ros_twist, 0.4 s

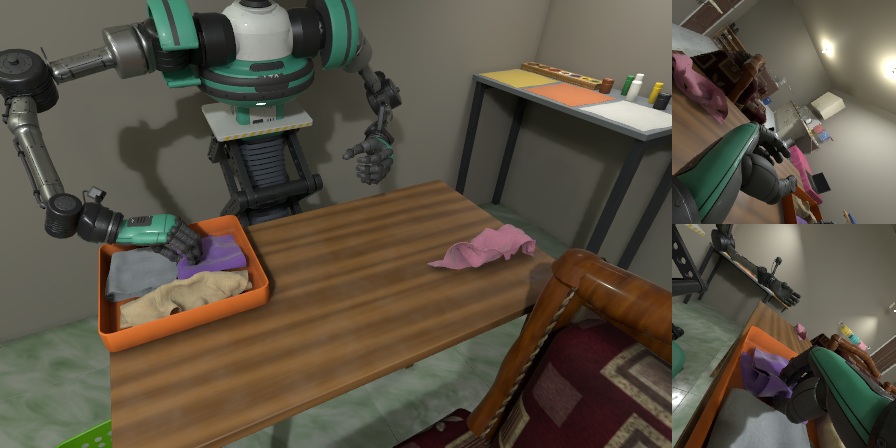R 439 -304 27, 10 41 -91, 18 89 42, 13, tips 15 33 124, 21 61 125, 4 61 125, -12 61 122, -27 64 109. L 450 69 164, 26 -96 9, -97 -26 1, 26, tips 15 -26 124, 21 -67 125, 4 -67 125, -13 -68 121, -28 -69 109. Base. Camera 1140 -333 541, -73 38 -56, 46 89 1

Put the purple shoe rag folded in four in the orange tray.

right_twist: {linear: {x: 0.001, y: -0.011, z: 0.014}, angular: {x: -0.09, y: 0.01, z: 0.00}}
right_gripper: {position: 0.022}
right_thumb: {thumb_x: -0.001, thumb_y: -0.007, thumb_z: 0.000}
right_index: {index_x: 0.000, index_y: 0.007, index_z: -0.001}
right_middle: {middle_x: 0.000, middle_y: 0.008, middle_z: -0.001}
right_ring: {ring_x: 0.000, ring_y: 0.007, ring_z: 0.000}
right_little: {little_x: 0.000, little_y: 0.008, little_z: 0.000}
left_twist: {linear: {x: 0.000, y: 0.000, z: 0.000}, angular: {x: 0.00, y: 0.00, z: 0.00}}
left_gripper: {position: 0.026}
left_thumb: {thumb_x: 0.000, thumb_y: 0.000, thumb_z: 0.000}
left_index: {index_x: 0.000, index_y: 0.000, index_z: 0.000}
left_middle: {middle_x: 0.000, middle_y: 0.000, middle_z: 0.000}
left_ring: {ring_x: 0.000, ring_y: 0.000, ring_z: 0.000}
left_little: {little_x: 0.000, little_y: 0.000, little_z: 0.000}
cmd_vel: {linear: {x: 0.000, y: 0.000}, angular: {z: 0.000}}
